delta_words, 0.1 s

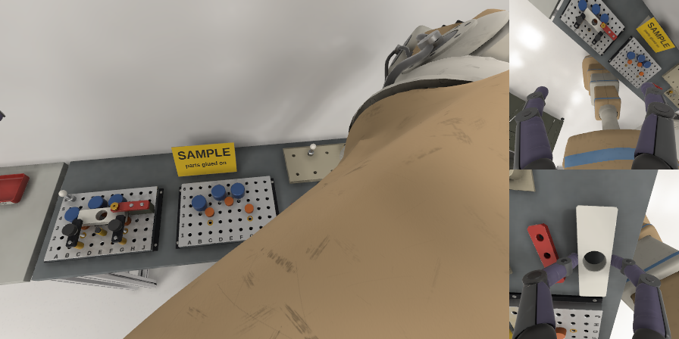R 190 688 213, 0 100 0, 13 0 -99, 38, tips 0 -27 145, 0 27 146. L -345 195 129, 0 100 0, 66 0 75, 126, tips 0 75 146, 0 -74 147. Base. Head -49 60. Camera 723, 0 87 50, 100 0 0

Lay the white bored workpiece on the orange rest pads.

R left 40 up 22 away 7 tipaway 0 close 15t500516495i500477492 L right 0 tipaway 0 B500500500
